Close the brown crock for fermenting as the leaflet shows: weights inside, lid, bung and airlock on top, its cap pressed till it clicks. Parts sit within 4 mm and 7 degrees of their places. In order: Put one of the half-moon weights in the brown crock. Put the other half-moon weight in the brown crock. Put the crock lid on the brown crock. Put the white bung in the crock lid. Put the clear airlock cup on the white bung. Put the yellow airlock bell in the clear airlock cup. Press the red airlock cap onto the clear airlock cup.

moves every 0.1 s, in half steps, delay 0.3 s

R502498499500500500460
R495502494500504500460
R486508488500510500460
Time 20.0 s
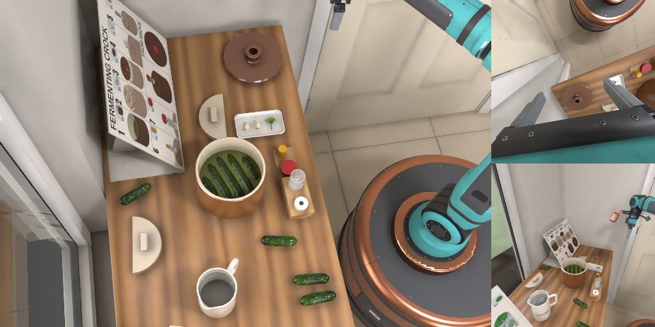C565 R563792490500600500500500400110

R466520475500520500464
R445536464500532500500
R426548453501542502500
R416554446501550502500
R411556439501552502500
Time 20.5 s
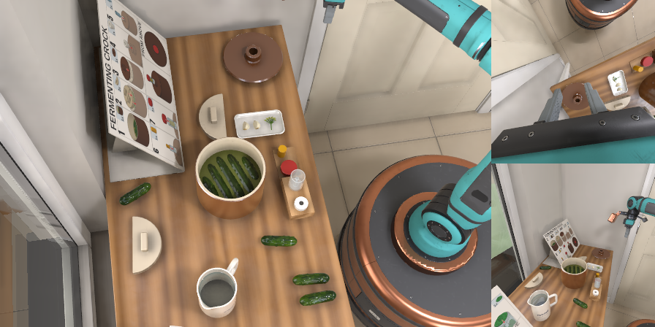C565 R557796486500600500487500401042

R408560439500554500500
R408560439498554501500
R408560442500554503500
R408558442500554503500
R410558441501554502500
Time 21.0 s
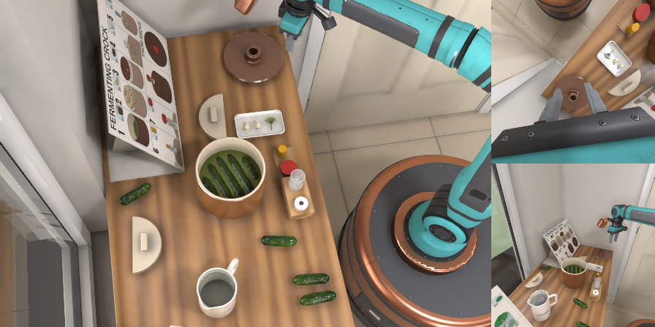C565 R536810473501600500447501415042

R410560441500554500500
R410560441500552500500
R407560440500552503500
R407558440500554503500
R412556444500552503500
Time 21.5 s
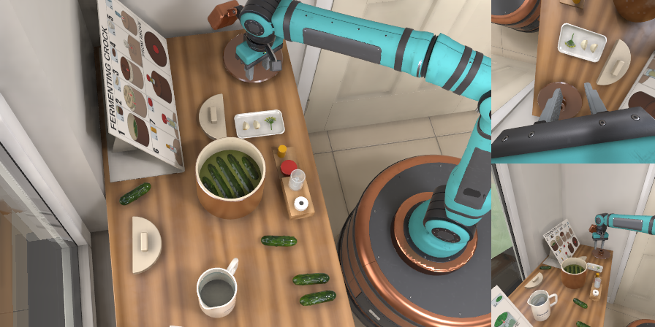C565 R514825460501600500416501446042

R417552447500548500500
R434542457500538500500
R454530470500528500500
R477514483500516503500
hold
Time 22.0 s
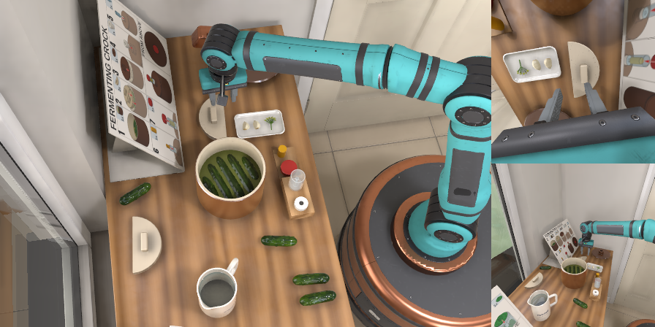C565 R493839447501600500401501484042

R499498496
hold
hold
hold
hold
